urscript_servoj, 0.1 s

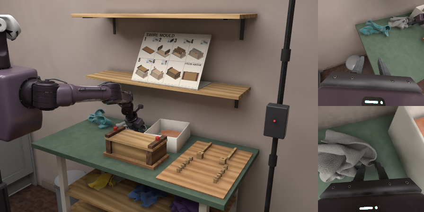R joints 82 21 -107 48 -47 -10 -53, 735 -220 879, 47 -7 -88, -15 -99 0, 34. L joints 117 91 -123 122 -40 -5 -90, 518 296 1047, 63 -33 -71, -46 -89 0, 41. Torso joints 777. Base. Camera -702 -1145 1588, 84 46 -30, 48 -88 0
servoj([1.4240, 0.3652, -1.8739, 0.8345, -0.8149, -0.1829, -0.9182]) # right
rq_move(176) # right
servoj([2.0433, 1.5867, -2.1403, 2.1345, -0.7011, -0.0907, -1.5660]) # left
rq_move(160) # left
set_torso([0.777])
set_base([0.000, 0.000, 0.0000])

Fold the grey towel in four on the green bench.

servoj([1.4214, 0.3736, -1.8724, 0.8443, -0.8059, -0.1843, -0.9172]) # right
rq_move(192) # right
servoj([2.0432, 1.5858, -2.1404, 2.1341, -0.7009, -0.0907, -1.5658]) # left
set_base([0.000, 0.000, 0.0002])
